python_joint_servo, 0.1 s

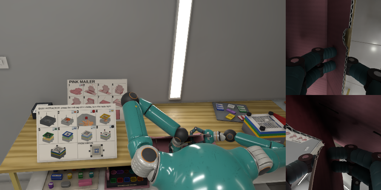R joints 45 75 -28 128 94 -21 -161, 473 -91 62, 39 86 -33, -75 9 -66, 0, tips 0 -15 130, 12 0 126, -12 3 129. L joints 137 43 -99 140 71 -78 129, 372 34 37, 42 -1 -91, -91 1 -42, 0, tips 0 13 145, 12 -3 144, -12 -2 143. Torso joints 345. Base. Camera -580 338 944, 87 -11 -48, -11 -99 3
right.servo_j([0.789, 1.302, -0.482, 2.234, 1.637, -0.373, -2.805])
right.gripper.move(0.000)
right.move_thumb(0.000, -0.015, 0.130)
right.move_index(0.012, 0.000, 0.126)
right.move_middle(-0.012, 0.003, 0.129)
left.servo_j([2.396, 0.752, -1.727, 2.445, 1.237, -1.369, 2.257])
left.gripper.move(0.000)
left.move_thumb(0.000, 0.013, 0.145)
left.move_index(0.012, -0.003, 0.144)
left.move_middle(-0.012, -0.002, 0.143)
torso.move(0.345)
base.move(0.000, 0.000, 0.000)

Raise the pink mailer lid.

right.servo_j([0.813, 1.300, -0.499, 2.227, 1.629, -0.398, -2.760])
right.move_thumb(0.000, -0.001, 0.122)
right.move_index(0.012, -0.001, 0.126)
right.move_middle(-0.012, -0.001, 0.125)
left.servo_j([2.379, 0.758, -1.742, 2.411, 1.229, -1.352, 2.222])
left.move_thumb(0.000, -0.007, 0.136)
left.move_index(0.012, 0.007, 0.140)
left.move_middle(-0.012, 0.006, 0.140)
